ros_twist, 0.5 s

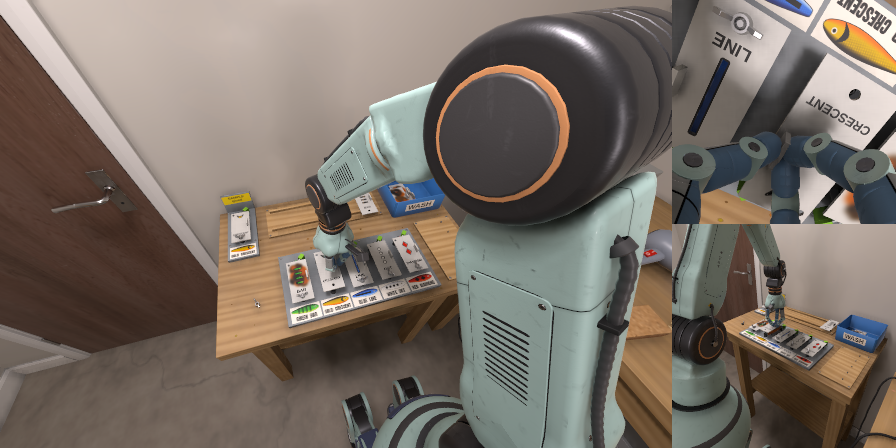R 381 97 52, -4 -2 -100, 1 100 -2, 1, tips 0 -10 146, 5 5 145, -6 5 145. Base. Head -16 50. Camera 49 189 621, 62 -18 -77, -28 -96 0

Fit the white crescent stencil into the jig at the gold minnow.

twist: {linear: {x: -0.001, y: 0.000, z: -0.009}, angular: {x: -0.01, y: 0.02, z: 0.00}}
gripper: {position: 0.000}
thumb: {thumb_x: 0.000, thumb_y: 0.000, thumb_z: 0.000}
index: {index_x: 0.000, index_y: 0.000, index_z: 0.000}
middle: {middle_x: 0.000, middle_y: 0.000, middle_z: 0.000}
cmd_vel: {linear: {x: 0.000, y: 0.000}, angular: {z: 0.000}}
head: {pan: 0.00, tilt: 0.00}
